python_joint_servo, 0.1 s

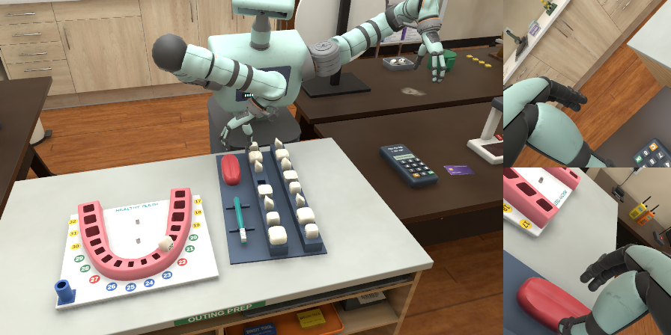R joints 130 49 -101 123 -111 127 -29, 390 -149 109, 9 -2 -100, -22 -98 0, 45, tips 13 10 104, 18 68 105, 3 68 105. L joints 98 124 -53 116 136 -92 51, 417 415 293, 0 0 -100, -100 0 0, 81, tips 13 10 103, 18 -89 104, 3 -90 105. Torso joints 148. Base. Camera 1347 -363 733, -79 21 -58, 26 97 0
right.servo_j([2.265, 0.864, -1.757, 2.153, -1.933, 2.221, -0.513])
right.gripper.move(0.045)
right.move_thumb(0.013, 0.010, 0.104)
right.move_index(0.018, 0.068, 0.105)
right.move_middle(0.003, 0.068, 0.105)
left.servo_j([1.712, 2.166, -0.931, 2.022, 2.366, -1.598, 0.886])
left.gripper.move(0.081)
left.move_thumb(0.013, 0.010, 0.103)
left.move_index(0.018, -0.089, 0.104)
left.move_middle(0.003, -0.090, 0.105)
torso.move(0.148)
base.move(0.000, 0.000, 0.000)

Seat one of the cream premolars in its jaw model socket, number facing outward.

right.servo_j([2.232, 0.744, -1.631, 2.197, -1.838, 2.223, -0.398])
right.move_middle(0.003, 0.067, 0.105)
